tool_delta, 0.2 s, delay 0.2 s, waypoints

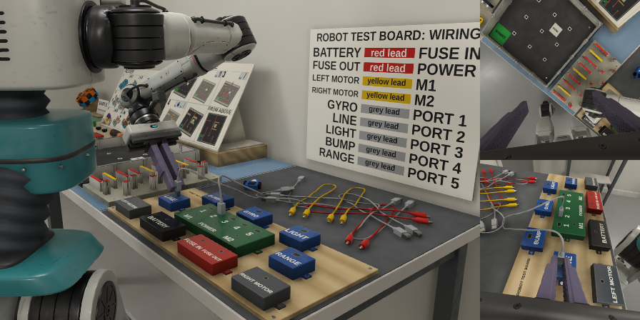R -151 308 974, 44 70 -56, -78 0 -62, 11. L -353 33 1164, 0 100 0, 100 0 -4, 128. Base. Camera 364, 0 25 97, 100 0 0

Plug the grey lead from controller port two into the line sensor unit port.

R496500505500499500489 L500499501 B500500500
